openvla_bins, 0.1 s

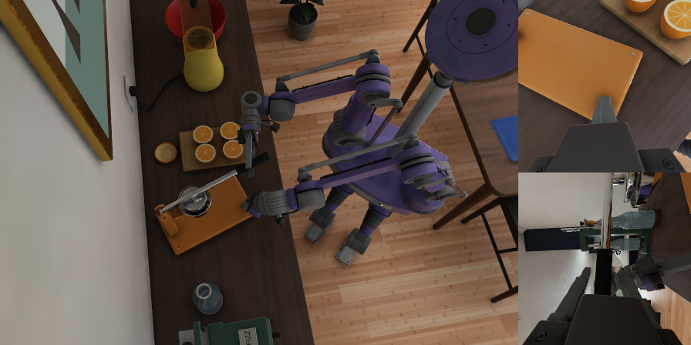R -29 -11 1397, -2 90 -44, 11 44 89, 50. L -52 116 1571, -43 11 89, 52 -78 35, 0. Camera 1530, 2 -39 -92

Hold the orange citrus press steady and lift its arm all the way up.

128 128 128 128 128 128 33 128 128 128 128 128 128 0
